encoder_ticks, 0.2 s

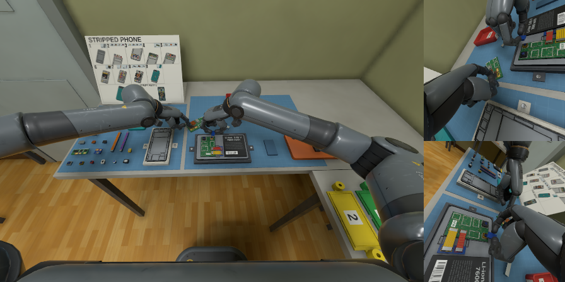R joints 53 46 -57 105 72 -58 -5, 560 -9 849, -1 -2 -100, 37 93 -2, 0, tips 17 34 108, 25 57 109, 6 45 63, -14 43 56. L joints 63 69 -77 110 71 -41 18, 586 150 832, -5 4 -100, -73 68 7, 0, tips 35 -77 95, 29 -109 121, 6 -40 65, -13 -38 59. Torso joints 591. Base. Head 0 52. Camera 126 -1 1339, 62 0 -78, -1 -100 0
2650,2569,1404,3248,2871,1386,1986,0,17,34,108,25,57,109,6,45,63,-14,43,56,2768,2834,1168,3305,2860,1582,2257,0,35,-77,95,29,-109,121,6,-40,65,-13,-38,59,591,0,0,2048,2044,2635

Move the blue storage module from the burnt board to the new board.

2645,2572,1401,3265,2927,1369,1891,0,20,47,101,24,45,101,6,45,63,-13,43,56,2768,2833,1167,3303,2861,1582,2255,0,36,-77,95,29,-110,121,6,-40,65,-13,-38,60,591,0,0,2048,2044,2633
